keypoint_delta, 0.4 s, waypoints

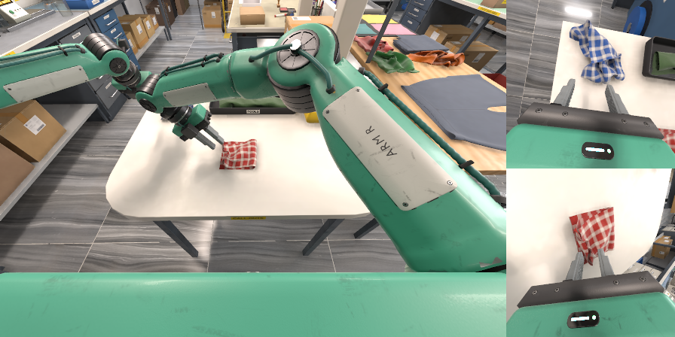R -118 421 431, 60 80 -1, 80 -60 1, 28. L -357 370 599, -1 86 50, 100 1 0, 60. Base. Head 0 52. Camera 489, 0 79 61, 100 0 0

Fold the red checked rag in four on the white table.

R513467497473511497486515506 L500500500 B500500500
